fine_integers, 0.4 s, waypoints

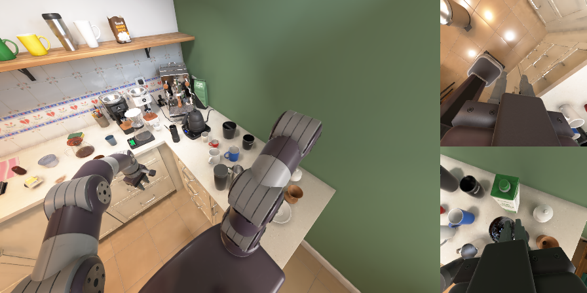R 187 -649 266, 30 -48 -83, -84 -55 1, 10. L 544 0 178, 7 -1 -100, 56 -83 4, 30. Base. Head -40 46. Camera 4 -55 853, 53 -44 -72, -64 -77 0
18714,-64898,26588,24222,-13058,7407,1016,54404,13,17796,29770,9077,957,3032,0,0,0,-6988,8045

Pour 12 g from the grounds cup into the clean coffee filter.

18504,-65261,26440,24189,-13110,7387,0,54363,6,17823,29766,9075,953,3032,17,3,0,-6979,8044
